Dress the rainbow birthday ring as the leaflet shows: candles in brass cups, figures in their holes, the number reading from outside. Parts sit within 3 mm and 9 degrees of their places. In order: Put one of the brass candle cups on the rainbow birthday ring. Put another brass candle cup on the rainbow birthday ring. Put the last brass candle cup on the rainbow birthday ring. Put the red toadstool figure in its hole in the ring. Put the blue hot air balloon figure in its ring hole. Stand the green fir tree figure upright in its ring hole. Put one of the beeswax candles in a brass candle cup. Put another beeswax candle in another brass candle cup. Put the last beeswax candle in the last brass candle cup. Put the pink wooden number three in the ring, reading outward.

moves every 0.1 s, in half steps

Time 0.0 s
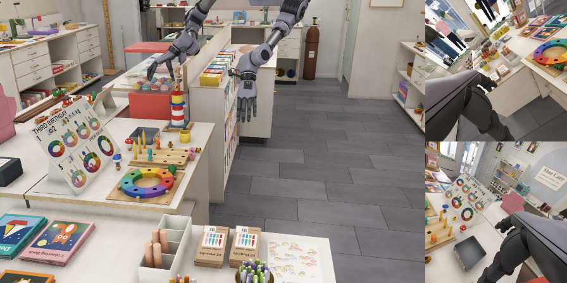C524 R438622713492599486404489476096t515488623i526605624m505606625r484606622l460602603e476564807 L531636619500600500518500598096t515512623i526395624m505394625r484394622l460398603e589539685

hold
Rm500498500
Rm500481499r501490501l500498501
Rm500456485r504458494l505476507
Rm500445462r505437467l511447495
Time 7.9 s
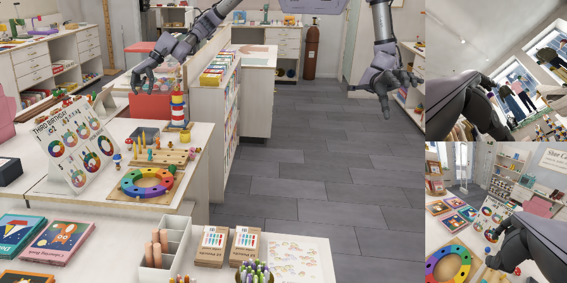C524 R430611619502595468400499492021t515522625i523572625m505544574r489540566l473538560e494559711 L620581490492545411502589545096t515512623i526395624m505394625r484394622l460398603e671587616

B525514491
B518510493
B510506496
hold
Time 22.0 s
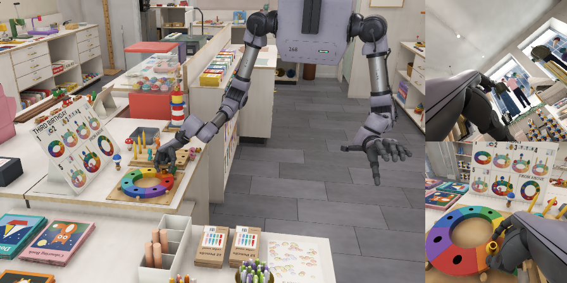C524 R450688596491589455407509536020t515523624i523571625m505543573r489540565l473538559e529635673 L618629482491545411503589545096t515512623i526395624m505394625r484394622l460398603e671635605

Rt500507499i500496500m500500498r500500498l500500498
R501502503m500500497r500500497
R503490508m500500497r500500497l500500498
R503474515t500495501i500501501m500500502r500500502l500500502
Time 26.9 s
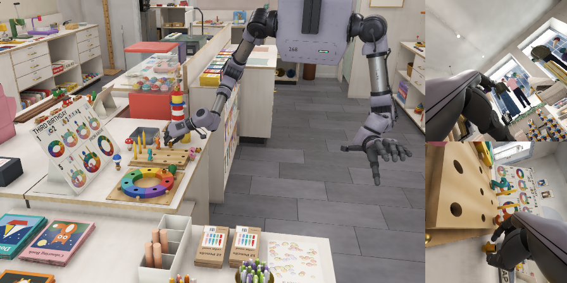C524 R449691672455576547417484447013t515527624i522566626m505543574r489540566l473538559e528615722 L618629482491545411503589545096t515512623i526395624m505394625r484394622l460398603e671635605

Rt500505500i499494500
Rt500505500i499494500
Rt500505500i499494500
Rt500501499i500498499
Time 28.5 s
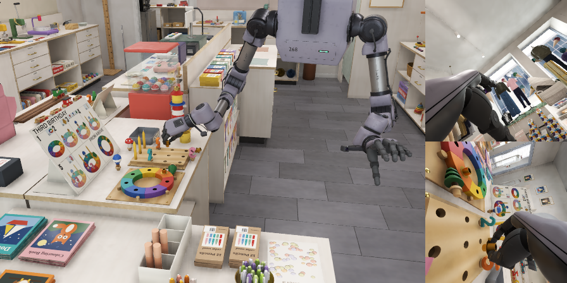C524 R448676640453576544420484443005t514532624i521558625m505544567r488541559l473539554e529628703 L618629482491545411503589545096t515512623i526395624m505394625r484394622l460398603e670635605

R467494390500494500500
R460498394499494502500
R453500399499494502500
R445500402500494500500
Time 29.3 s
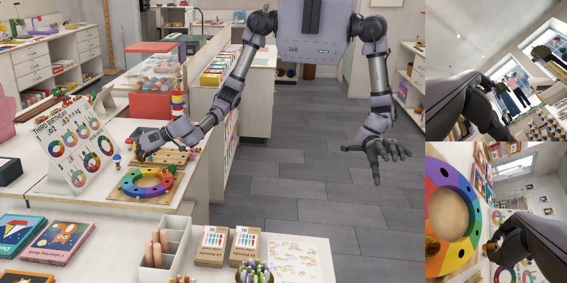C524 R425675599450576542425485436005t514532624i521558625m505544567r488541559l473539554e518630657 L618629482491545411503589545096t515512623i526395624m505394625r484394622l460398603e670635605

R447526459
R470534480
R492532494500498500500
R501520503
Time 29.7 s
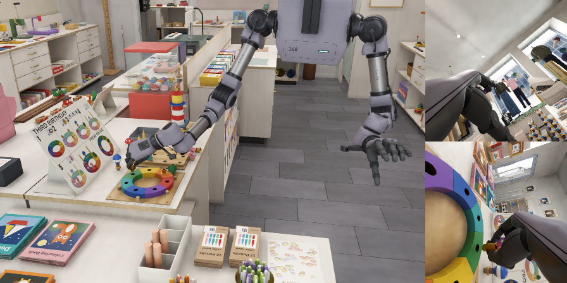C524 R418681593449576540426484435005t514532624i521558625m505544567r488541559l473539554e513626647 L618629482491545411503589545096t515512623i526395624m505394625r484394622l460398603e670635605

R499506502t502506499r500501500l500500499
hold
hold
R500506500
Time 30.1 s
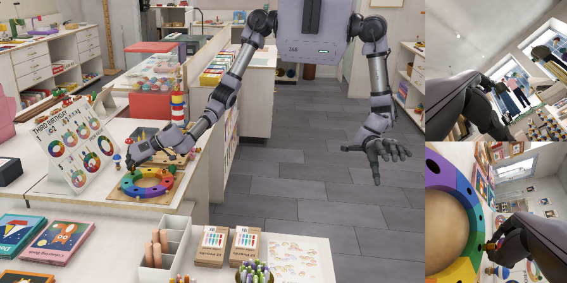C524 R418682593448576540426484435005t515532624i521559625m505544567r488542559l473539553e513625647 L618629482491545411503589545096t515512623i526395624m505394625r484394622l460398603e671635605

R499512502
R500514500
R500512500
R500510500
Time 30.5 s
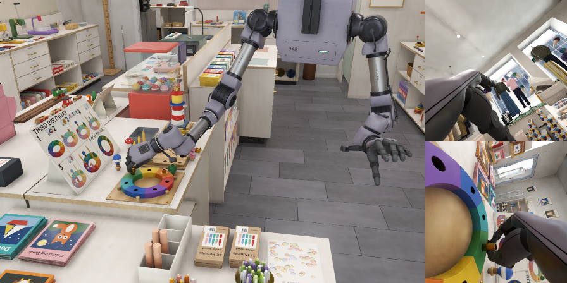C524 R417684593448576540426484435005t515532624i521559625m505544567r488542559l473539553e513625646 L618629482491545411503589545096t515512623i526395624m505394625r484394622l460398603e671635605

R500510500
R500506500
hold
hold
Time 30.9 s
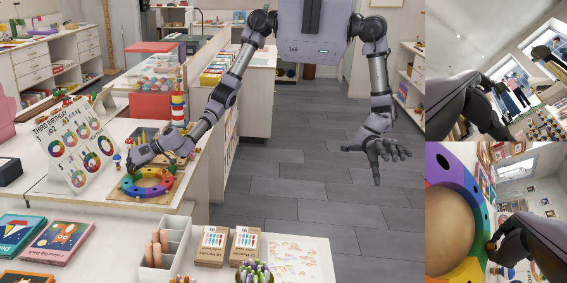C524 R418686594448576540426484435005t515532624i521559625m505544567r488542559l473539553e513625645 L618629482491545411503589545096t515512623i526395624m505394625r484394622l460398603e671635605

R500504500
R500508500
R500508500
R500508500t501505498i500496499
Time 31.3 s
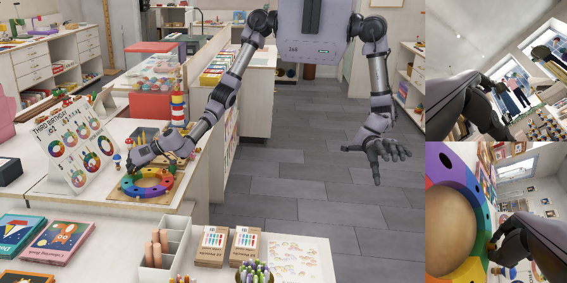C524 R418687594448576540426484435005t515532624i521559625m505544567r488542559l473539553e513624644 L618629482491545411503589545096t515512623i526395624m505394625r484394622l460398603e671635605

Rt501502500i500499500
Rt501500500i500501500
Rt501499500
Rt501499500i500502500
Rt501498500
Rt501496500i500504500
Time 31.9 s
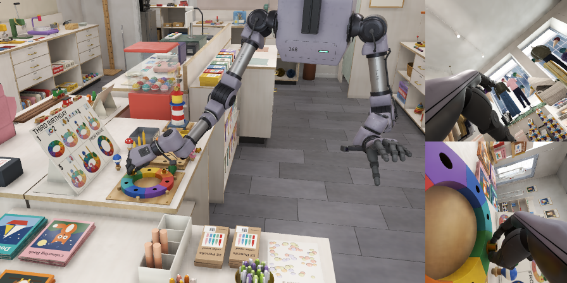C524 R417687593448576540426484435007t514531624i522560625m505544567r488542559l473539553e513624644 L618629482491545411503589545096t515512623i526395624m505394625r484394622l460398603e671635605

Rt502492500i501509500m500500502r500499502l500499502
Rt502491500i501510500m500499505r500499504l500499504
R501504503t503491501i501506501m500499505r500499505l500499505
Ri500501501m500499504r500499504
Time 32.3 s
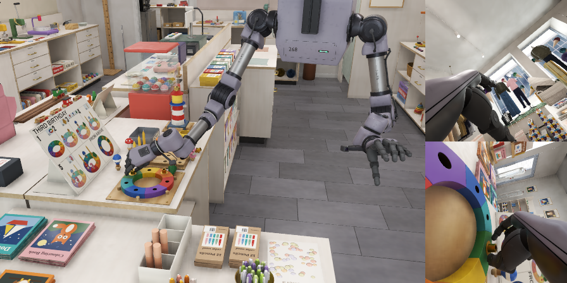C524 R417687593448576540426484435016t514526624i523570626m505543572r489541564l473538558e512624644 L618629482491545411503589545096t515512623i526395624m505394625r484394622l460398603e671635605

Rt503494501m500500503r500499503l500500502
Rt503494501l500500501
Rl500500501
hold
R505504503t503493502i500501500
R513494497
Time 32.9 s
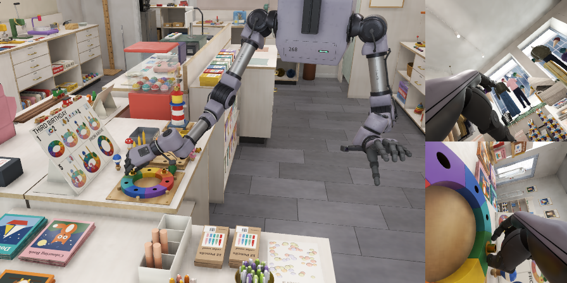C524 R417687593448576540426484435017t515524624i522569626m505543574r489540566l473538559e512624644 L618629482491545411503589545096t515512623i526395624m505394625r484394622l460398603e671635605

R522482493
R532464490498500499500
R537450499497500496500t499503499
R540450536494500486500t498505499
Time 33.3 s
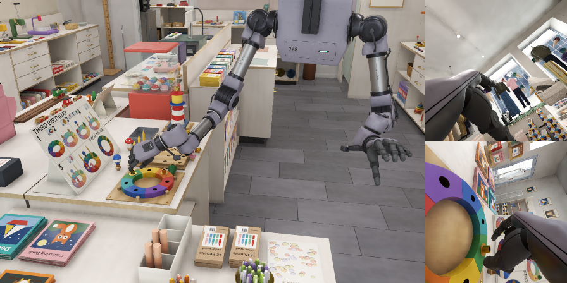C524 R423680592449577539426484435023t517519625i522570626m505544574r489540566l473538559e517628649 L618629482491545411503589545096t515512623i526395624m505394625r484394622l460398603e671635605

R542456576491498478500
R547466596490496475500
R555470598493492474500
R566478590495488475500
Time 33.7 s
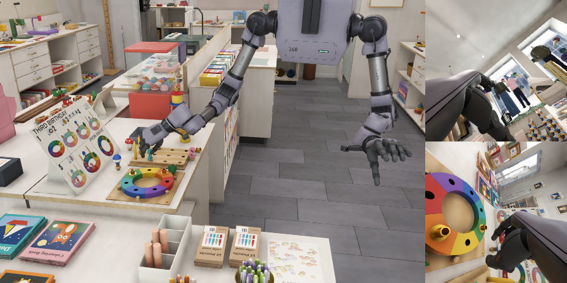C524 R434672609461587532426491433019t515523625i522570626m505544574r489540566l473538559e518630676 L618629482490545411503589545096t515512623i526395624m505394625r484394622l460398603e671635605

R573484585499484477500
R580492580502482479500
R586496574503480481500
R590500569504478484500
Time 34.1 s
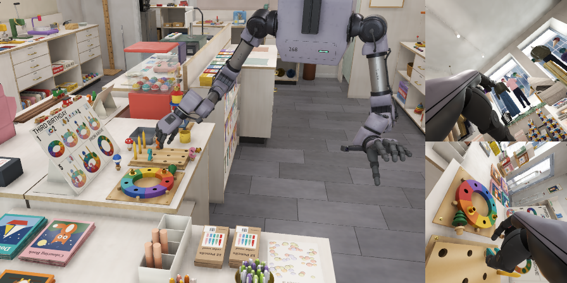C524 R451670625470592527435501424019t515523625i522570626m505544574r489540566l473538559e516622704 L618629482490545411503589545096t515512623i526395624m505394625r484394622l460398603e671635605

R592504570506476485500
R591510567506472488500
R591516567507468490500
R587522563509466496500
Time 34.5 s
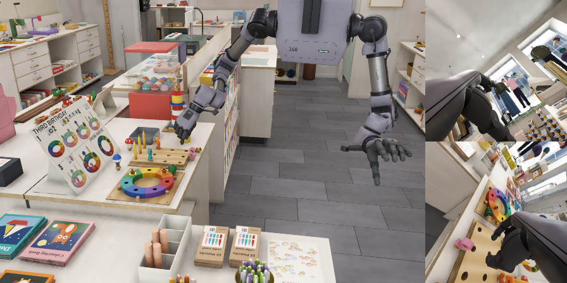C524 R471672639472593525452509413019t515523625i522570626m505544574r489540566l473538559e517607725 L618629482490545411503589545096t515512623i526395624m505394625r484394622l460398603e671635605

R584526559512464499500
R574530552510464503500
R562530546509468505500
R545522535507476504500
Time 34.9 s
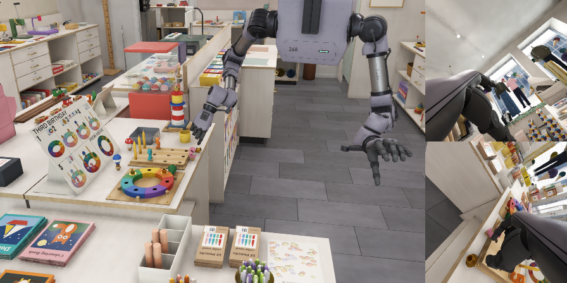C524 R486677649464590524475516404019t515523625i522570626m505544574r489540566l473538559e530603735 L618629482491545411503589545096t515512623i526395624m505394625r484394622l460398603e671635605

R531514523505484503500
R515508510502490501500
hold
hold
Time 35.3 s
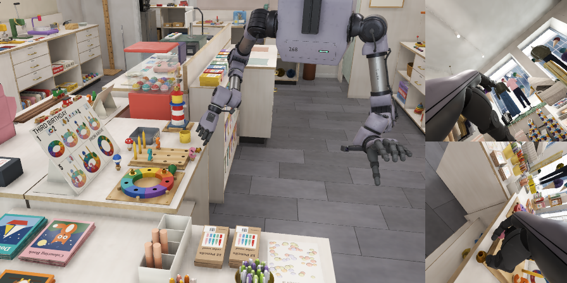C524 R491679652461589523483517403019t515523625i522570626m505544574r489540566l473538559e535602737 L618629482491545411503589545096t515512623i526395624m505394625r484394622l460398603e671635605

hold
R494512503
R488526505
R483534507
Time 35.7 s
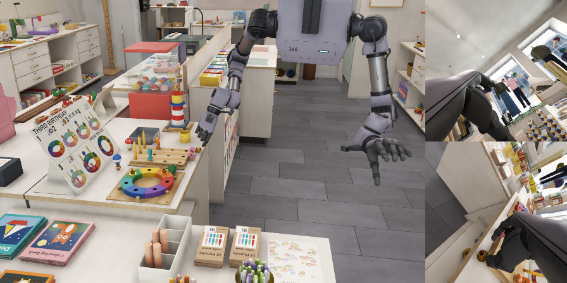C524 R489682653461589523483517403019t515523625i522570626m505544574r489540566l473538559e535603736 L618629482491545411503589545096t515512623i526395624m505394625r484394622l460398603e671635605

R484536510
R484534510497498501500
R486532509t500502500i500498500
R487528507500500500500t500504499i500495499
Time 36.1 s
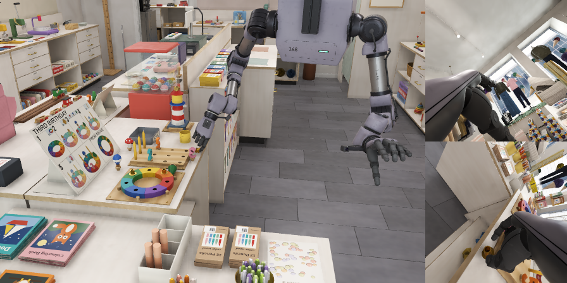C524 R486689655461589522484517403018t515524625i522569626m505544574r489540566l473538559e535605735 L618629482491545411503589545096t515512623i526395624m505394625r484394622l460398603e671635605

R490524506t500508498i499491498m500500498r500501498l500500498
R494514503t500501500i500499500m500500501r500500501l500500501
Ri500503501m500500501r500500501l500500501
Rm500500501
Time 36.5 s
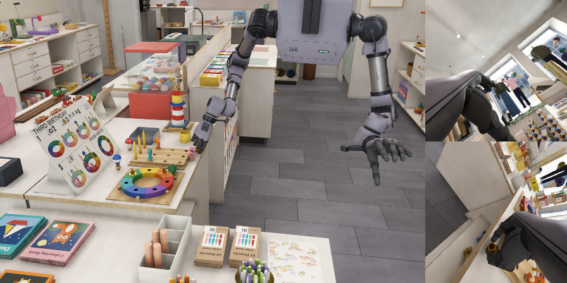C524 R485692656461589522483517403013t515527624i522565626m505543574r489540566l473538560e535607733 L618629482491545411503589545096t515512623i526395624m505394625r484394622l460398603e671635605

hold
hold
Rt500501500i500498500
R501500503t500506499i499493498m500500499r500500499l500500499
Rt500502500i500498500m500500499r500500499l500500499
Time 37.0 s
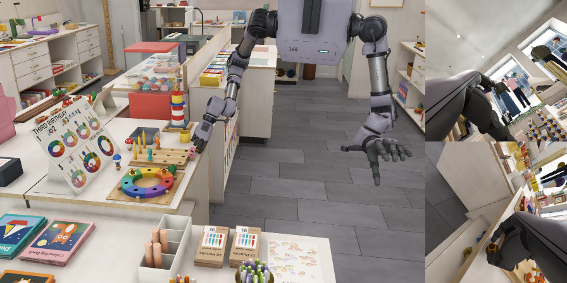C524 R485692656461589522483517403009t515529624i522563625m505544574r489540566l473538559e535606734 L618629482491545411503589545096t515512623i526395624m505394625r484394622l460398603e671635605

Rt500504500i500496500m500500501r500500501l500499500
Ri500497501m500500501r500500501
Rt500504500i500495500
Rt500504500i500494500l500501500
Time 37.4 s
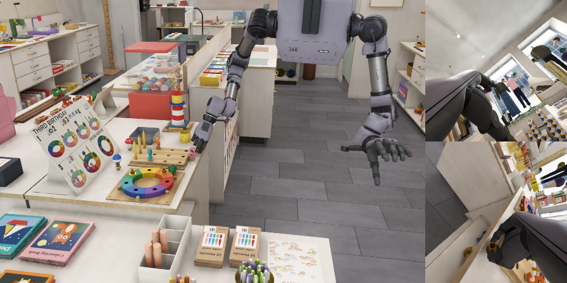C524 R485692656461589522483517403006t515531624i522560626m505543575r489540566l473537560e535606734 L618629482491545411503589545096t515512623i526395624m505394625r484394622l460398603e671635605

Rt500501500i500497499
Rt500505499i499494498m500500498r500500498l500501499
Rt501507498i500493497m500500497r500500497l500500497
Rt501509497i499492497m500500497r500500497
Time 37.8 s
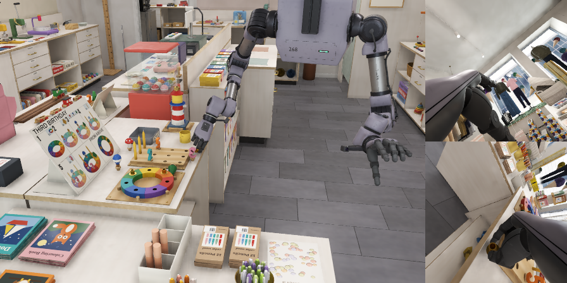C524 R485692656461589522483517403004t515532624i521559626m505544572r489540564l473538558e535606734 L618629482491545411503589545096t515512623i526395624m505394625r484394622l460398603e671635605

Rm500500497r500500497l500500498
Rm500500497r500500497l500500498
Rt502507498i499491497m500500497r500500497l500500498
hold
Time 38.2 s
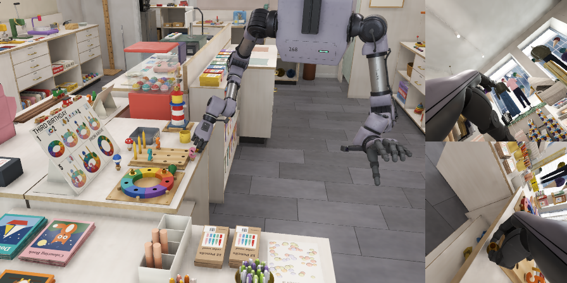C524 R485692656461589522483517403004t514533624i521559626m505544569r489540560l473538555e535606734 L618629482491545411503589545096t515512623i526395624m505394625r484394622l460398603e671635605

R500494500m500500497r500501497l500501498
R500486500
R500478500
R500476500m500501498r500501499l500501499
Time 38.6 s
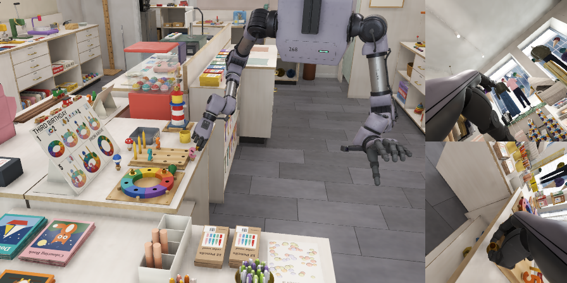C524 R485689656461589522483517403004t515533624i521559626m505544566r488541558l473539553e533604735 L618629482491545411503589545096t515512623i526395624m505394625r484394622l460398603e671635605

R496466498498502499500
R494452495496508495500
R488442485494516490500
R481444476489522486500
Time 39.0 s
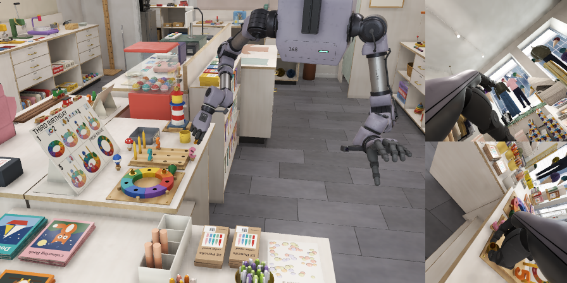C524 R483679654467592522476514404004t515533624i521559626m505545565r488542557l472540553e522595737 L618629483491545411503589545096t515512623i526395624m505394625r484394622l460398603e671635605

R472452463485528481500
R465462455482530482500
R459472445482530482500
R455482439481528484500
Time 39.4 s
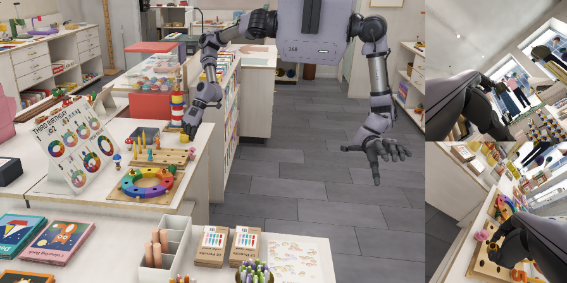C524 R476672643483597515458507409004t515533624i521559626m505545565r488542557l472540553e499581730 L618629482491545411503589545096t515512623i526395624m505394625r484394622l460398603e671635605

R449490433481528484500
R446496430481528485500
R443498423479530485500
R444498421479530485500
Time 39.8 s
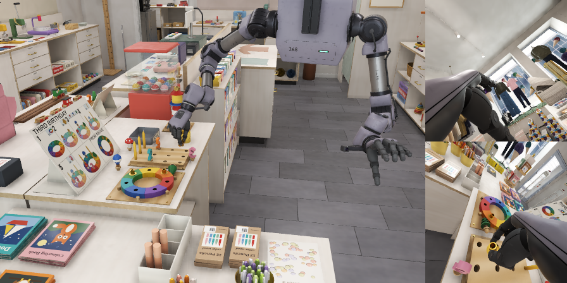C524 R465671628497600502440500420004t515533624i521559626m505545565r488542557l472540553e501595723 L618629482491545411503589545096t515512623i526395624m505394625r484394622l460398603e670635605

R441498422478528486500
R440500424480528487500
R442502425480530487500
R443502423480530487500
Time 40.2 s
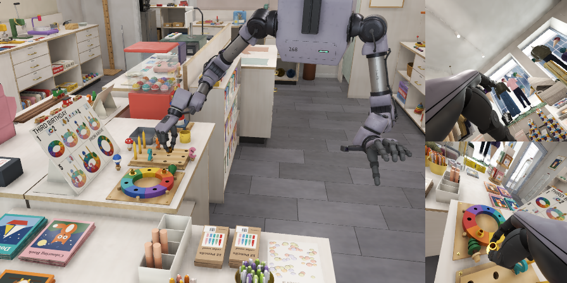C524 R452671611507599487425496434004t515533624i521559626m505545565r488542557l472540553e504611709 L618629482491545411503589545096t515512623i526395624m505394625r484394622l460398603e670635605

R443502423479528485500
R441500422479528485500
R441500422480530487500
R443502423480530487500t503507498l500500499
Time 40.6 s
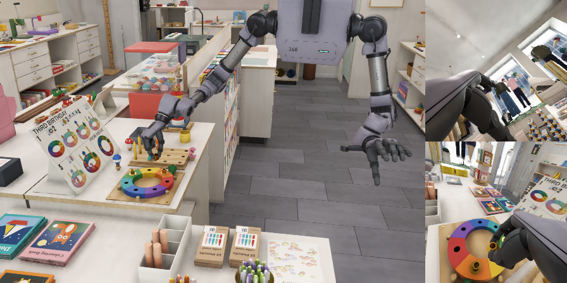C524 R440671594514594470412497452004t515533624i521559626m505545565r488542557l472540553e505621689 L618629482491545411503589545096t515512623i526395624m505394625r484394622l460398603e670635605

R446504425480530487500
R444504426481530485500
R445506420481530485500
R449512415481530485500
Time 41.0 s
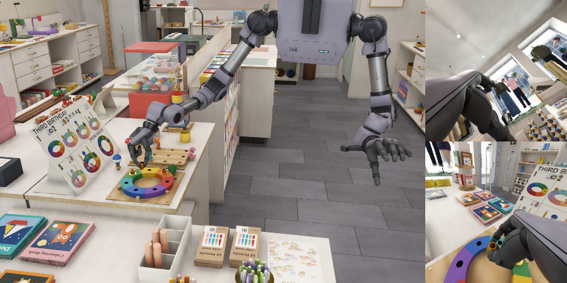C524 R429671577516587453404502471005t516532624i521559626m505545565r488542557l472540552e504623667 L618629482491545411503589545096t515512623i526395624m505394625r484394622l460398603e670635605

R463526420485526485500
R482542430490518488500
R495550453497510492500
R502550479
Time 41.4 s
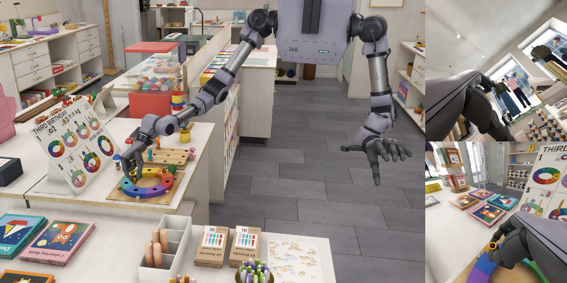C524 R425679564518582446402509481005t516532624i521559626m505545565r488542557l472540552e504619645 L618629482491545411503589545096t515512623i526395624m505394625r484394622l460398603e670635605

R502536496
hold
R499504502
hold
hold
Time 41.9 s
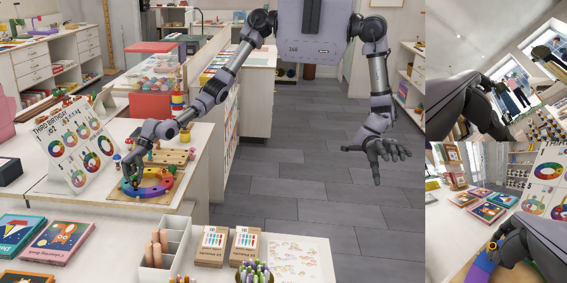C524 R425683564517582446402509482005t516532624i521559626m505545565r488542557l472540552e504618642 L618629482491545411503589545096t515512623i526395624m505394625r484394622l460398603e671635605

R501506498498500504500
R504510497
R503514499498500504500
R500512500t500507498
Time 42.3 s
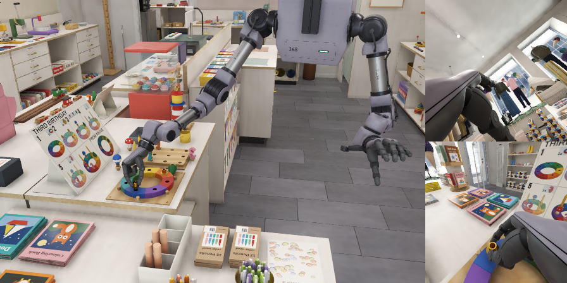C524 R425684564516582445402506482005t516532624i521559626m505545565r488542557l472540552e505618641 L618629482491545411503589545096t515512623i526395624m505394625r484394622l460398603e671635605

R500510500
R500510500
hold
hold
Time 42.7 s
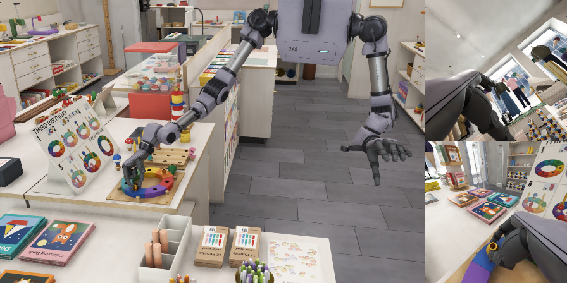C524 R426686564515582445402506481005t514532624i521558626m505545565r488542557l472540552e505617640 L618629482491545411503589545096t515512623i526395624m505394625r484394622l460398603e671635605

Rt502508499
hold
hold
R500504500
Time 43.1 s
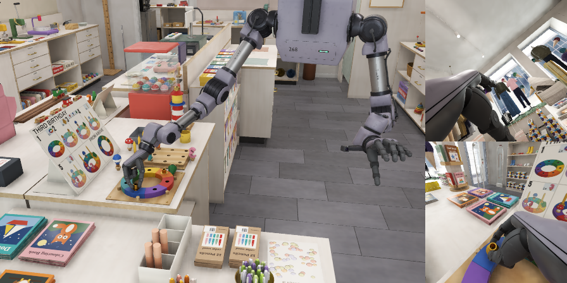C524 R426686564515582445402506482005t515532625i521558626m505545565r488542557l472540552e505617640 L618629482491545411503589545096t515512623i526395624m505394625r484394622l460398603e671635605

R500508500
R498510499
R498508499t502506498i500494498
Rt500502499i500498499
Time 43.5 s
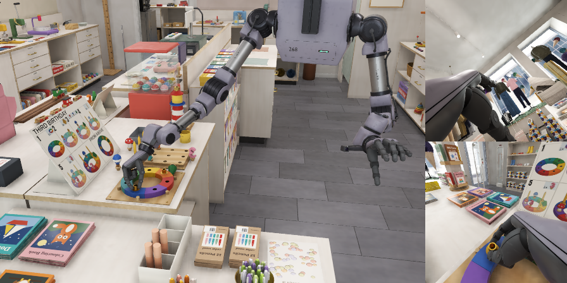C524 R425688564515582445402506482005t516531625i521558625m505545565r488542557l472540552e504616638 L618629482491545411503589545096t515512623i526395624m505394625r484394622l460398603e671635605

R502506501t499500500i500501500
hold
Rt499500500i500501500
Rt499499500i500502500
